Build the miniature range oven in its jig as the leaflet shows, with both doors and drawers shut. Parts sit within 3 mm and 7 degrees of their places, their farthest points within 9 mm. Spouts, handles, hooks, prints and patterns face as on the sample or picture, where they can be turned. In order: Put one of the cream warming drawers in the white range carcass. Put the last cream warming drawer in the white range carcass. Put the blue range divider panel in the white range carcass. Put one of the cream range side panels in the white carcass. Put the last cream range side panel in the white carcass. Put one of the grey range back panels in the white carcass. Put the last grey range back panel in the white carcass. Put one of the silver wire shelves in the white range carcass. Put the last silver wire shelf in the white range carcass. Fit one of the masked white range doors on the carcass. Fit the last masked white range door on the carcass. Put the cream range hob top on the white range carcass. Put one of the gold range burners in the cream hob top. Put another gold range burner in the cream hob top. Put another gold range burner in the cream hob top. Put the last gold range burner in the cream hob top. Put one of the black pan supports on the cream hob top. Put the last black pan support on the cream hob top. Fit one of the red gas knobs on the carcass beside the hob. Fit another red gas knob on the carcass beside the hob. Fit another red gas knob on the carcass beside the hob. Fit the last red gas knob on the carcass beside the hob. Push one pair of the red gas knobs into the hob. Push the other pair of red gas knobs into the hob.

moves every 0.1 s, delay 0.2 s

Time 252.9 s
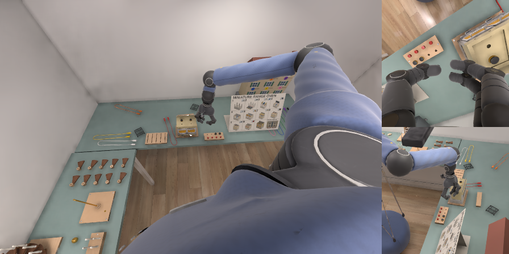C553 R526700408500600500417500556017t500480659i515519660m485519660e618567376

R529521490500517500500
R527523491500517500500
R524525491500515500500
R519524493501512500500e506506494
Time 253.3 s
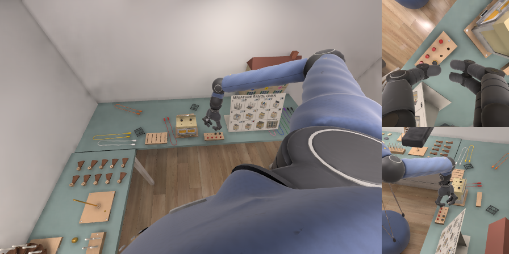C553 R538710405500600500435500576017t500480659i515519660m485519660e626570370

R513521495501509500500
R508517496500506500500
R506513497500503500500
R503508498
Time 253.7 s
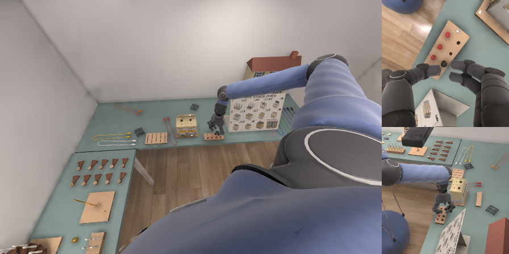C553 R545719403500600500446500584017t500480659i515519660m485519660e627572368

R501505498500501500500
R500502498
hold
hold
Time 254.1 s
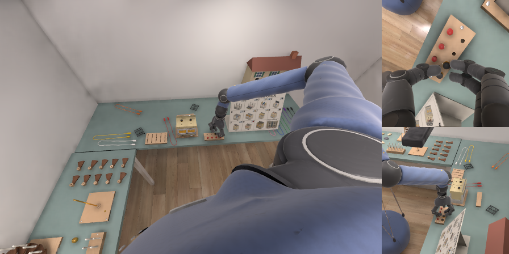C553 R546724403500600499448501585017t500480659i515519660m485519660e627574368

R500498499
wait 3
R499501499501500500500
R499504500
R499505500
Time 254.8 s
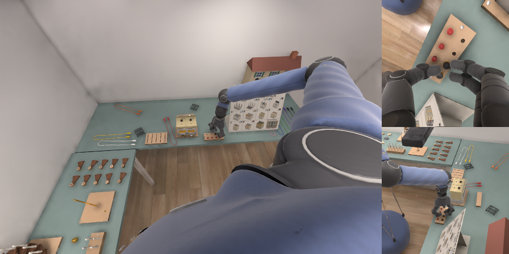C553 R546724403500600500448500585017t500480659i515519660m485519660e627574368

R499505500
R500504499
R500503499
R500501499
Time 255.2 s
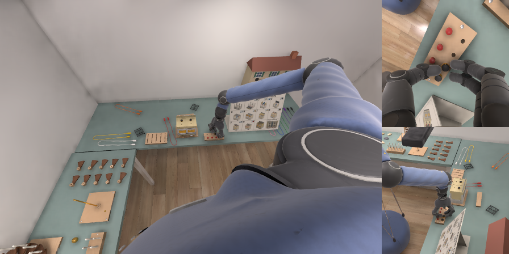C553 R546726403500600500448500585017t500480659i515519660m485519660e626575368

hold
R500499498t500504500i500496500m500496500
Rt500505500i500495500m500495500
Rt500505500
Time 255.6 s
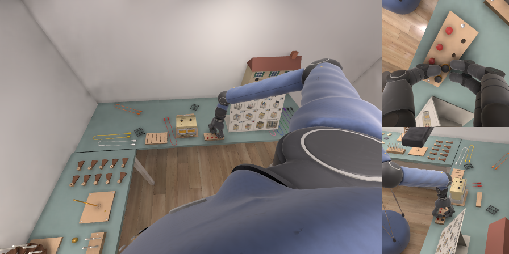C553 R546728403500600500448500585015t500481659i515518660m485518660e626576368

Rt500504500i500495500m500495500
Rt500499499i500495500m500495500
Rt500498499i500495500m500501500
Ri500494499m500501499
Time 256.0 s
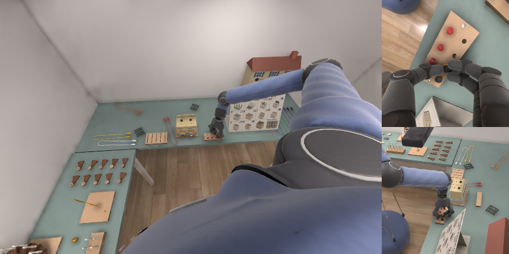C553 R546728403500600500448500585007t500484659i515513660m485514661e626576368

Rt500502499i500500499m500499499
Rt500503499i500500499m500497499
hold
R500498499
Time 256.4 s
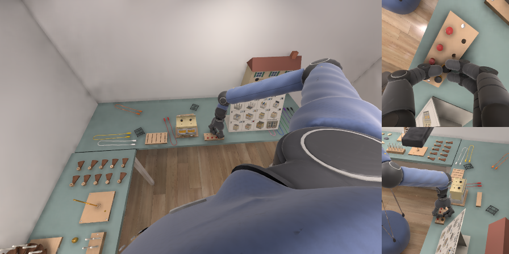C553 R546728403500600500448500585007t500483658i515510660m485514660e626576368

R500497499
R499496499
R499496499
hold
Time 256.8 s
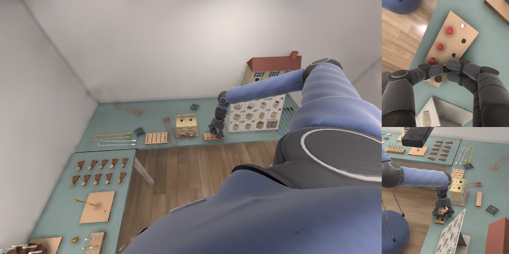C553 R546727403500600500448500585006t500483659i515510660m485514660e626576368

R500497499
hold
hold
hold
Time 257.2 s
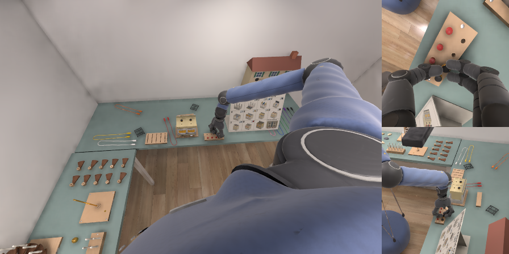C553 R546726403500600500448500585006t500483659i515510660m485514660e626576368

R500494498
R499487498
R497479499500499500500
R493471500500496500500
R486464500500491500500e500486503
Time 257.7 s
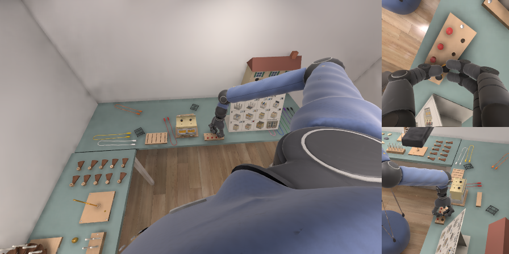C553 R546723403500600500448500585006t500483659i515510660m485514660e628574367

R478461501500486500500e493485508
R472464503500483500500
R470471502499482499500t500503499m500496498
R470477502499482499500
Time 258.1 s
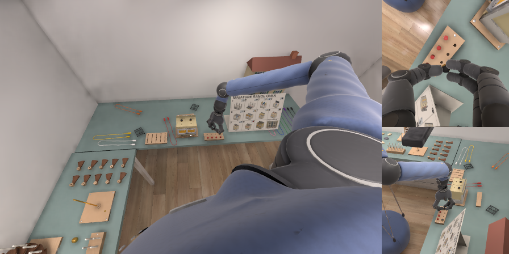C553 R540710404499600501437499578006t500483659i515510660m485514660e627569369

R470481503500482500500
R470484502500482500500
R471486502500482500500
R470487502500481500500
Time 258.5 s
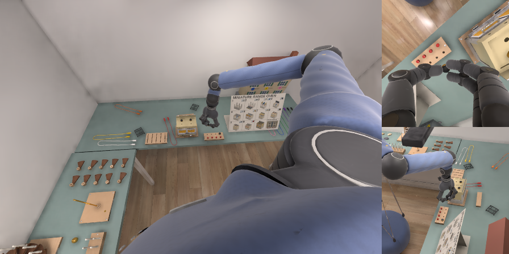C553 R528700405499600500419499558006t500483659i515510660m485514660e620567374

R470489502500481499500
R470492502500482499500e475498514
R470493502500482500500e475497513
R473495502500484500500e478498511
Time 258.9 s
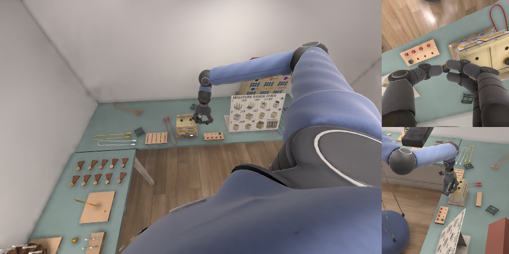C553 R513694407500600500404500530006t500483659i515510660m485514660e607566382

R476497501500485500500e478499510
R480500501500487500500
R484501501501490500500
R488504500501493500500
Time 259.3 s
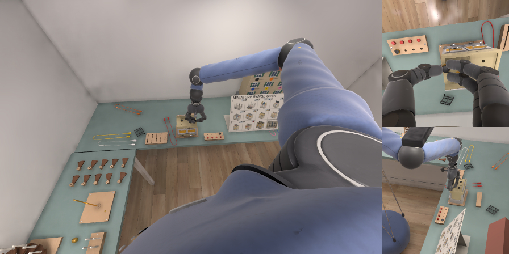C553 R502693408500600500400500506006t500483659i515510660m485514660e598565387

R491504499500495500500
R494504499500497500500
R497503499500498501500
R498501499
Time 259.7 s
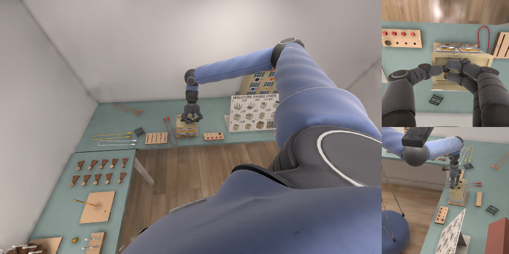C553 R497696409500600500400500495006t500483659i515510660m485514660e594566388

R499499499501499500500
hold
R499499498500500500500
hold
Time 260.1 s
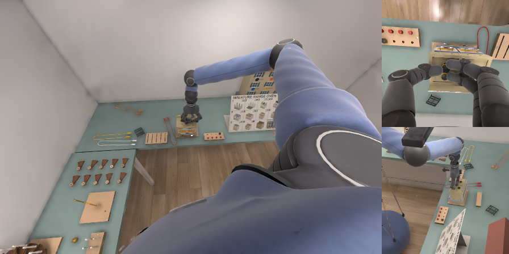C553 R497697409499600501400500493006t500483659i515510660m485514660e593566388

hold
hold
R501500498
R501503497
R500503497
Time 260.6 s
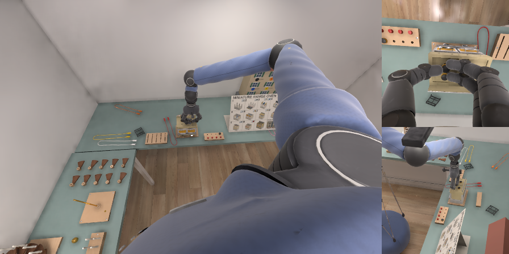C553 R497697409499600500400499494006t500483659i515510660m485514660e594567388

R500502498
R500502498
R500501498
R500500499
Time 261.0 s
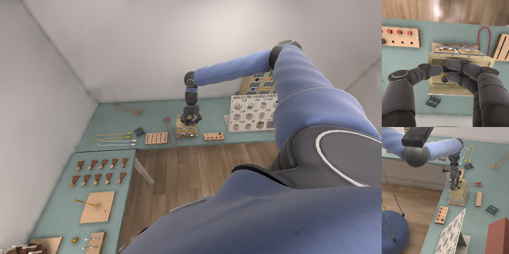C553 R497699409499600500400499494006t500483659i515510660m485514660e593568388

hold
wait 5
R499499498
R499500498t500502499i500500501m500497499
Rt500501499i500500501m500499499
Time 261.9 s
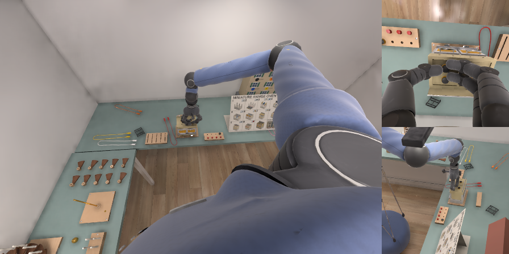C553 R497699409499600500400499494006t500483659i515510660m485514660e593568388

Rt500499500i500501500m500501500
Rt500497500i500502499m500502500
Rt500496500i500504499m500504500
Ri500507500m500504500
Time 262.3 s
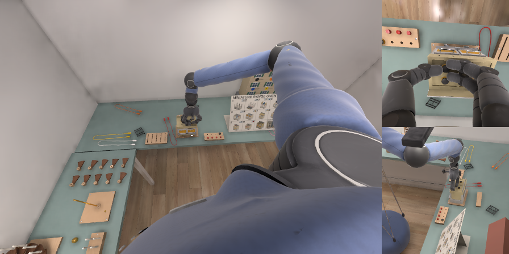C553 R497700409499600500400499494007t500483659i515511660m485514660e593568388

Rt500499500
hold
Ri500502500
hold
